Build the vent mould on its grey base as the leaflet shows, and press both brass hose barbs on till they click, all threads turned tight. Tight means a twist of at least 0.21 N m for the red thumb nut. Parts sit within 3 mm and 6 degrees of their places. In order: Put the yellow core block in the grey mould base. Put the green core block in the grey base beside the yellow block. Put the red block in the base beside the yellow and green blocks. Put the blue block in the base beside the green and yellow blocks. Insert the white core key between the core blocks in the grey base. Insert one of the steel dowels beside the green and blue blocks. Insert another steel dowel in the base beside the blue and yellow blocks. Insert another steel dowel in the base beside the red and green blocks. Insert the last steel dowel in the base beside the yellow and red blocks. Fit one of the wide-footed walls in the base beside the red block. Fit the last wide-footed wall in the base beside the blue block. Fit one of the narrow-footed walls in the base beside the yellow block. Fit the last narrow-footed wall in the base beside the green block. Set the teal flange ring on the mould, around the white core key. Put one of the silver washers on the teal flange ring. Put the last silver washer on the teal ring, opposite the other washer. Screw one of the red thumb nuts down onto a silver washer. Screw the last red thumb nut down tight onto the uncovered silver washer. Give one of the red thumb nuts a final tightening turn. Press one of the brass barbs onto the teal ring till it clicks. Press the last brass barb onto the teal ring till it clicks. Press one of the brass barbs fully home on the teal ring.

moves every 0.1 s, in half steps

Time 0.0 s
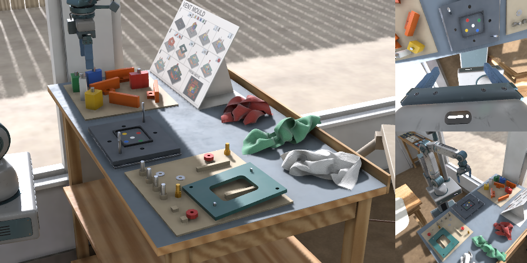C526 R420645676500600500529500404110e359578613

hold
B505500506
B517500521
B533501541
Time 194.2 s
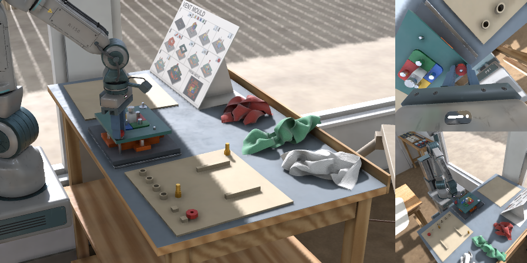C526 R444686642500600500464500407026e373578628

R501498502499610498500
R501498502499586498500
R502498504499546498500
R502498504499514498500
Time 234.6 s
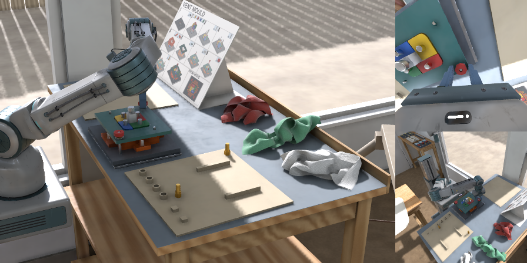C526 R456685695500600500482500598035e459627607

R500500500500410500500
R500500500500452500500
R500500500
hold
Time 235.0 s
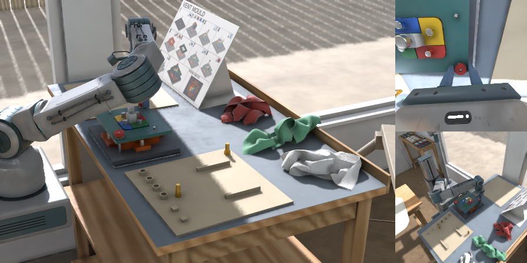C526 R456685695500600500453500588035e462632607

R500500500500500500465
hold
hold
hold
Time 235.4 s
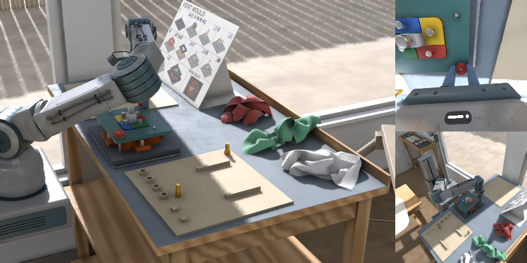C526 R457685695500600499453501588026e462632607

R498500501500526500500e499496498
R498500501502568499500
R498500501502604499500
R500500500502618499500e471450498
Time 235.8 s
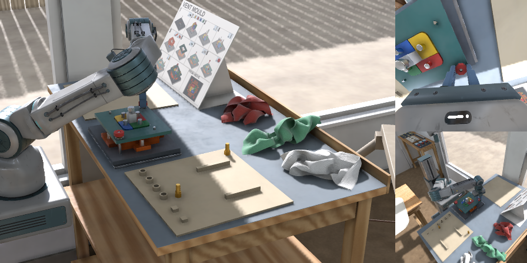C526 R456685695500600500500500600026e459627607

R500500500500620500500
R500500500500620500500
R500500500502620499500e460444504
R500500500502618499500
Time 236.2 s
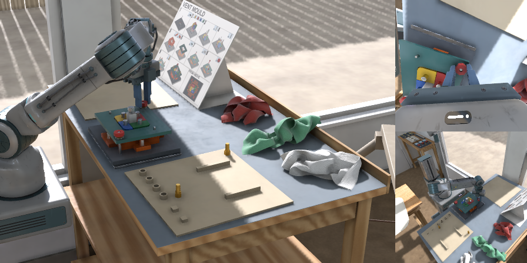C526 R456685695499600500573501568026e452616608

R500500500499618498500e458448510
R500500500499620498500
R500500500499620498500e453446517
R500498500499620498500
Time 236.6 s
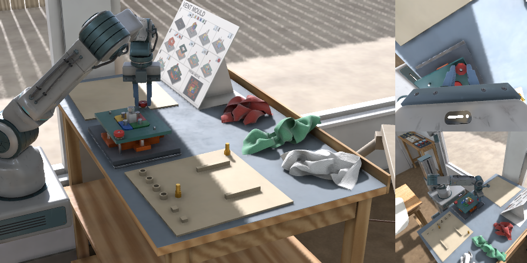C526 R456686695499600500600501493026e444606610

R500498500499618498500e449450523
R500498500499618498500
R500498500499618498500e447456528
R500498500499620498500
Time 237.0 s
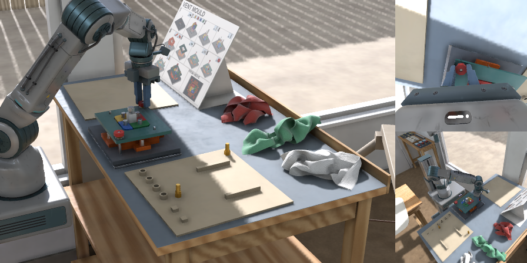C526 R456686695499600500563501422026e434597615

R500498500499620498500e448464532
R500498500499620498500
R500498500499594498500
R500498500499550498500
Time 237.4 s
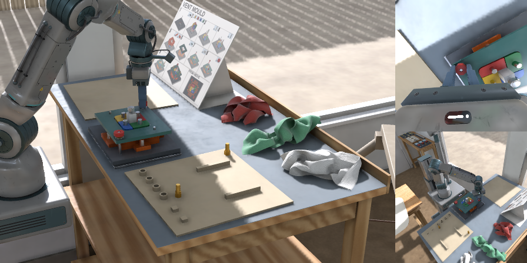C526 R456686695499600501497501400026e424590621

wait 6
R500500500
hold
hold
R500500500500546500500e489494509
